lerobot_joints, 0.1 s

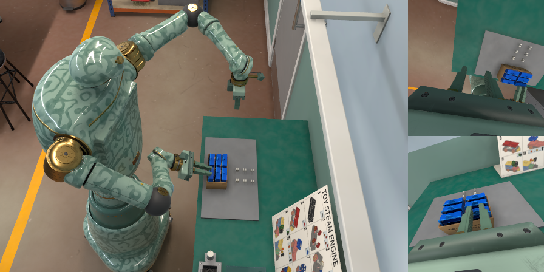R joints 70 -1 -124 101 27 -112 -27, 422 75 893, 90 24 -37, 25 -97 0, 15. L joints 115 61 -118 103 125 -93 -99, 461 348 1029, 0 0 -100, 24 -97 0, 40. Torso joints 369. Base. Camera 641 -751 2234, -17 59 -79, 96 29 1
{"right_j1.pos": 70.1, "right_j2.pos": -0.7, "right_j3.pos": -123.6, "right_j4.pos": 101.1, "right_j5.pos": 26.8, "right_j6.pos": -112.3, "right_j7.pos": -26.7, "right_grip.pos": 14, "left_j1.pos": 115.4, "left_j2.pos": 61.1, "left_j3.pos": -118.1, "left_j4.pos": 103.0, "left_j5.pos": 124.7, "left_j6.pos": -92.8, "left_j7.pos": -99.3, "left_grip.pos": 37, "t1.pos": 369.3, "forward.pos": 0.0, "left.pos": 0.0, "turn_left.pos": 0.0}

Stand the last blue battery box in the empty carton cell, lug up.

{"right_j1.pos": 70.0, "right_j2.pos": -0.6, "right_j3.pos": -123.5, "right_j4.pos": 101.3, "right_j5.pos": 26.9, "right_j6.pos": -112.5, "right_j7.pos": -26.7, "right_grip.pos": 24, "left_j1.pos": 115.4, "left_j2.pos": 61.1, "left_j3.pos": -118.1, "left_j4.pos": 103.0, "left_j5.pos": 124.7, "left_j6.pos": -92.8, "left_j7.pos": -99.3, "left_grip.pos": 37, "t1.pos": 369.2, "forward.pos": 0.2, "left.pos": -0.1, "turn_left.pos": 0.0}
